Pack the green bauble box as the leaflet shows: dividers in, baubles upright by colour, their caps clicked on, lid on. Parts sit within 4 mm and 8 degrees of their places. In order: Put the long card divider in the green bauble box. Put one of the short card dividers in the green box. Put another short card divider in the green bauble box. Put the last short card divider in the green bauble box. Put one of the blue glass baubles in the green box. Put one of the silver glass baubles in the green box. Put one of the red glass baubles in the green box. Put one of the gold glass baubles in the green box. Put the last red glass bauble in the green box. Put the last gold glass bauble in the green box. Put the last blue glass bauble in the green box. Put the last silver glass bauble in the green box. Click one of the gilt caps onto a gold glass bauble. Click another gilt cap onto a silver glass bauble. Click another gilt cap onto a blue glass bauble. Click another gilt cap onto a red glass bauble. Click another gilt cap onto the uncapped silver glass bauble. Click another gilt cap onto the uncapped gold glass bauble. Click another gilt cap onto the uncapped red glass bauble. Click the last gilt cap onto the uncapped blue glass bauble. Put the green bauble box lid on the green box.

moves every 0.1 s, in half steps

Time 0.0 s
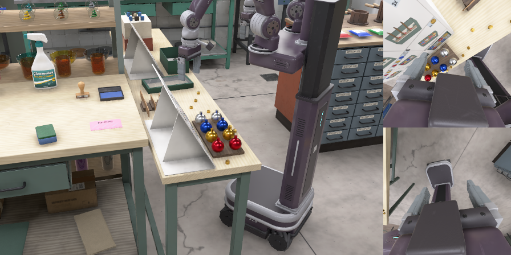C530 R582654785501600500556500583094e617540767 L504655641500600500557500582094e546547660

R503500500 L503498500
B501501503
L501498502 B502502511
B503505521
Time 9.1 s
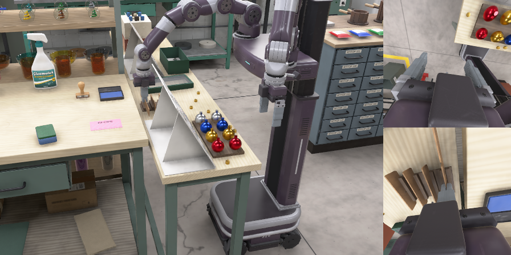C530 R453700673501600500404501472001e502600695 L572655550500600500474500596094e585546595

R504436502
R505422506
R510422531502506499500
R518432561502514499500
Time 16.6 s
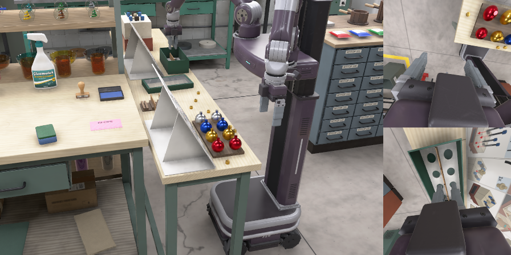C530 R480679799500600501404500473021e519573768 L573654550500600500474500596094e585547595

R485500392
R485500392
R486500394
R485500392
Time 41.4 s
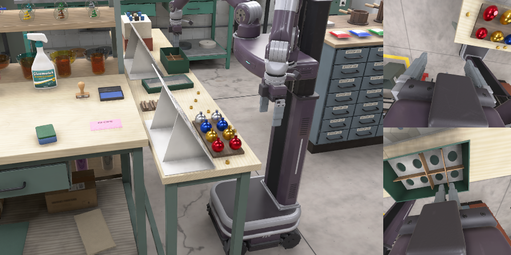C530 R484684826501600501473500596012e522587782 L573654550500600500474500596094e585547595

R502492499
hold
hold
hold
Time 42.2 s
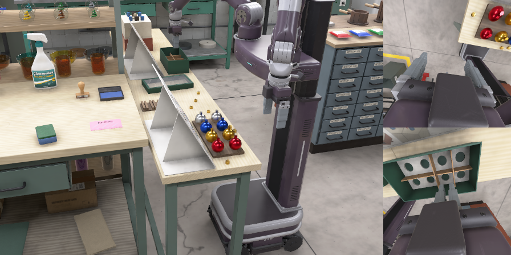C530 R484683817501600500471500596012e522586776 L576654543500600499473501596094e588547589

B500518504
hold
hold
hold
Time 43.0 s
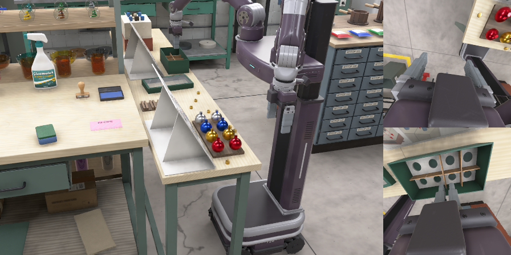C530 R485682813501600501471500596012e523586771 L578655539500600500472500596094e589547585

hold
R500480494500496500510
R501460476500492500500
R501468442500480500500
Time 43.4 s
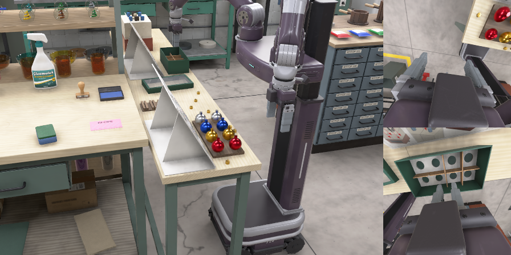C530 R484678810500600501467499594022e524582769 L577654540500600499472501596094e589547585

R500490411500470500500
R499504396500464500500
R498510392499462498500
R499512393499462498500
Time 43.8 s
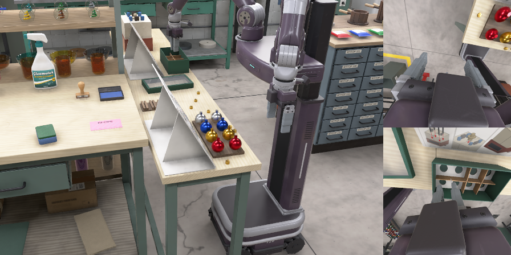C530 R483679788501600501443499582022e522573759 L577654540500600500472500596094e589547585

R499514393497460500500
R500514392497460500500
R499512391499460498500
R499512393499462498500
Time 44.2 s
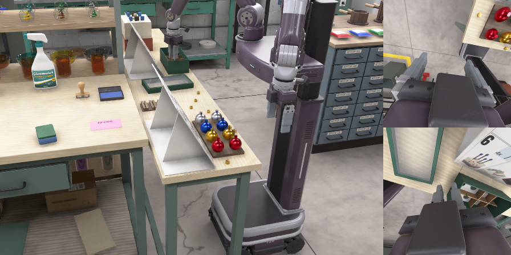C530 R482682765501600501421500562022e519569747 L577654540500600500472500596094e589547585

R497514395497462500500
R498514392497462500500
R498514392498462501500
R500514392497460500500
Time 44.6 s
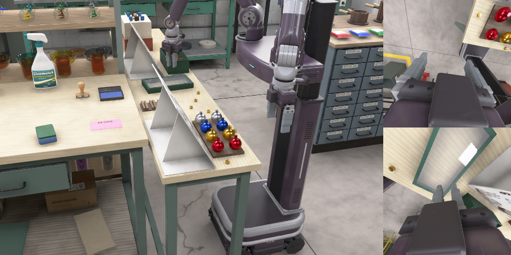C530 R481685742501600501407500537022e516568734 L577654540500600500472500596094e589547585

R499512393497462500500
R498514392497462500500
R498514392498462501500
R498512392498460501500
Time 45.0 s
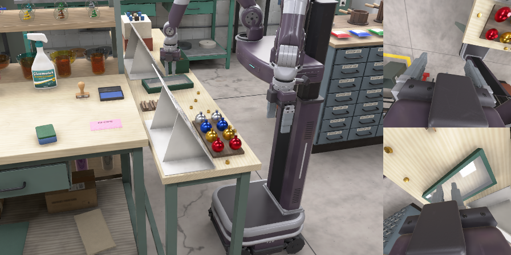C530 R480688719501600502400500509022e514569720 L577654540500600500472500596094e589547585

R499512393497460500500
R497514395497462500500
R498514399497464500500
R497510413497470500500
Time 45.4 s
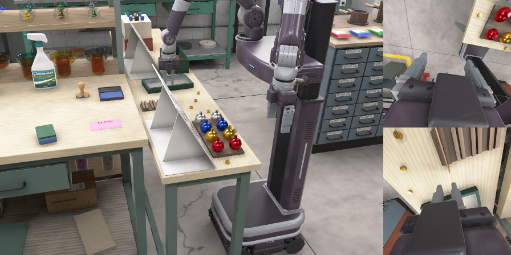C530 R480691697501600502402501481022e513572705 L577655539500600500472500596094e589547585

R498508433497476500500
R501504457497484500500
R500502479498492501500
R501500492498496501500
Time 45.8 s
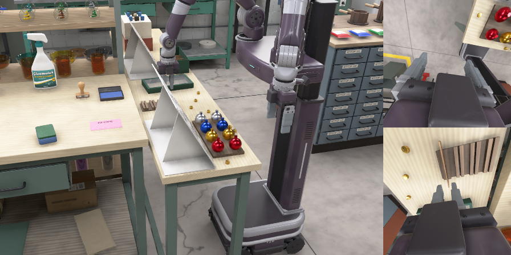C530 R479692689501600501404501472022e513574699 L578655539500600500472500596094e589546585

hold
hold
hold
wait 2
R501500504
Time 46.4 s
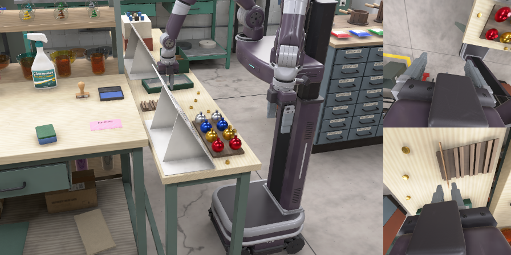C530 R479692689501600501404501471022e513574698 L578655539500600500472500596094e589547585

hold
R501500504
hold
hold
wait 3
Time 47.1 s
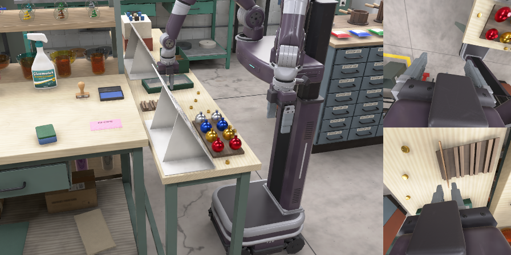C530 R479692689501600501404501471022e513574699 L577655539500600500472500596094e589547585

R504516492
R507534484
R506542485
R504538492
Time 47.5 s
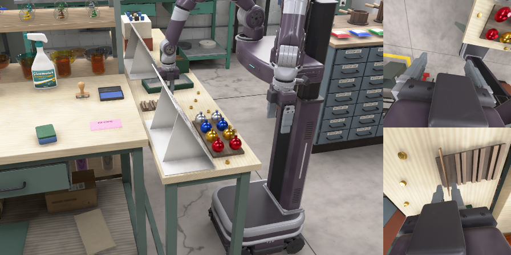C530 R480700686501600501404501471022e511579696 L577655539500600500472500596094e589547585

R504526499
R501512502
R501504502
hold
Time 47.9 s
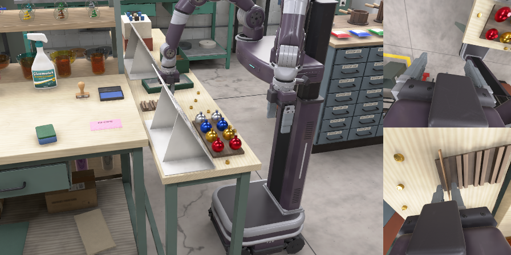C530 R480703686501600501404501471022e510583695 L578655539500600500472500596094e589546585

hold
R500498503500502500478
hold
hold
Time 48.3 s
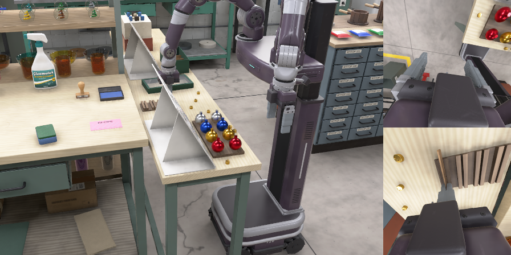C530 R480702686501600501404501472001e510583696 L577655539500600500472500596094e589547585

hold
hold
hold
R501466502
R502436506
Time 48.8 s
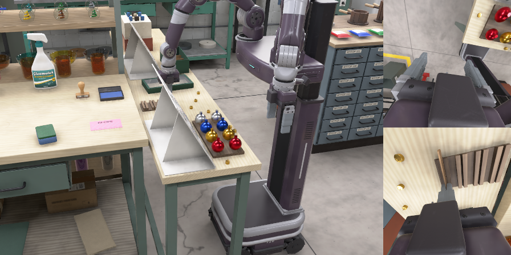C530 R480700686501600501404501472001e511580696 L577655539500600500472500596094e589547585

R506426532500508500500
R509434563500520500500
R508454590500528500500
R508478609499534498500
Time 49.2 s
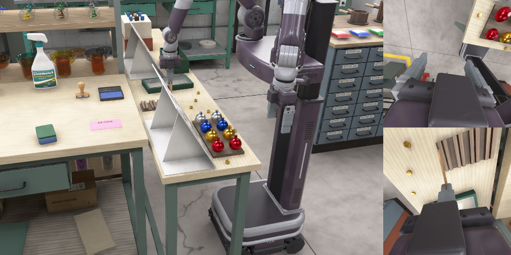C530 R481687697500600500401500484001e515568704 L578655539500600500472500596094e589547585

R510488617500536497500
R510490617502536499500
R512488616503536500500
R514488616503536500500
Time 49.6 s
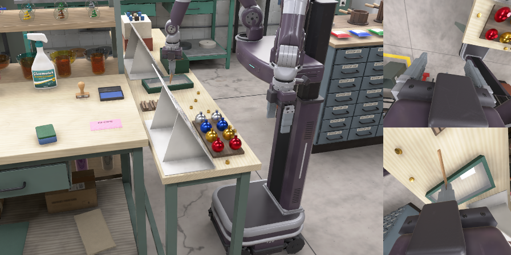C530 R483684722500600500401501511001e516565720 L577655540500600500472500596094e589547585

R513488615503536500500
R512490616502538499500
R510490617502538499500
R511490619503536500500
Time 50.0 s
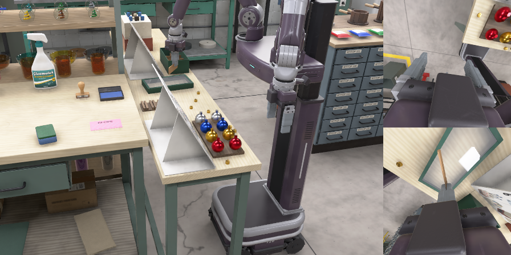C530 R486682746501600499407501537001e519565735 L577654540500600500472500596094e589547585

R513492617503536500500
R513494615502536499500
R512496616503538500500
R512496616503538500500
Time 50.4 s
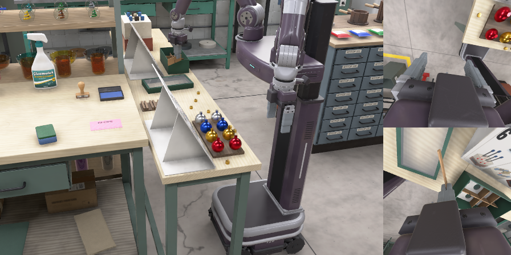C530 R488681770500600500420501561001e523567749 L577654540500600500472500596094e589547585

R512496616503536500500
R511498612502534499500
R509498594502530499500
R508498572503524500500
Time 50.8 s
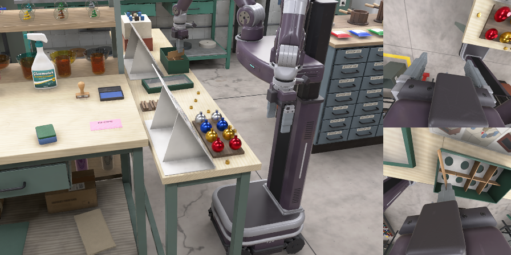C530 R491681793501600499438501578001e525572761 L577654540500600500472500596094e589547585

R508498546503516500500
R505498525503508500500
R501498510
hold
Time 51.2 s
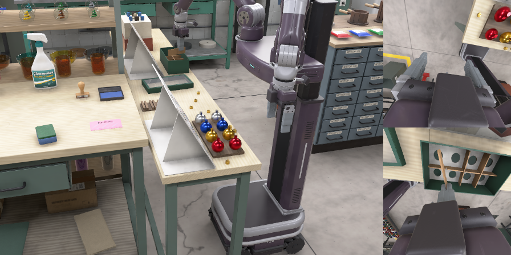C530 R491681799501600500444500583001e526574764 L578654540500600500472500596094e589547585

hold
hold
hold
hold
R502498499
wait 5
R500516500498506501500
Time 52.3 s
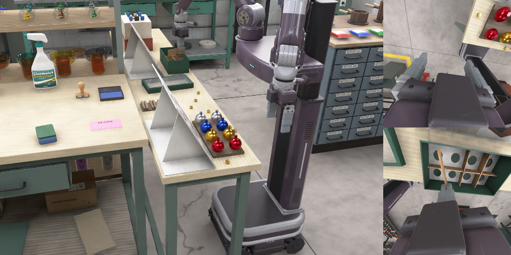C530 R491681799501600501444500583001e526574764 L577654540500600500472500596094e589547585

R500534500498512501500
R502536499500522500500
R503528495500532500500
R504524492501536502500
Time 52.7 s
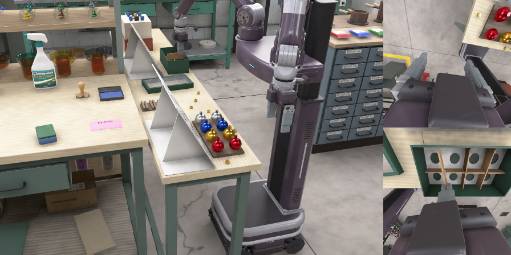C530 R491688799501600500457500590001e524579765 L577654540500600500472500596094e589547585

R505528493501534502500
R505532496500520500500
R502536499
R502536499
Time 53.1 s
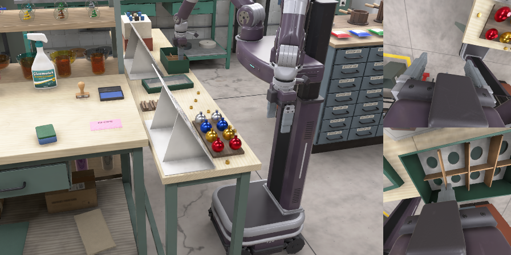C530 R492695798501600500473500596001e523584766 L578654540500600500472500596094e589547585

R503534500
R501524502
R502514499
R502504499
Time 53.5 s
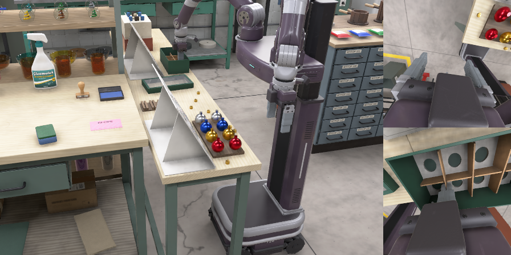C530 R492701798501600500472500596001e522588767 L577654540500600500472500596094e589547585

hold
hold
hold
R500498500500500500511
hold
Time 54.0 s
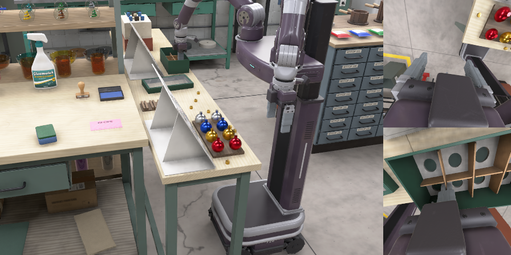C530 R492701798501600500472500596013e522588767 L577654540500600500472500596094e589547585

hold
hold
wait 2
R503476500
R503454500
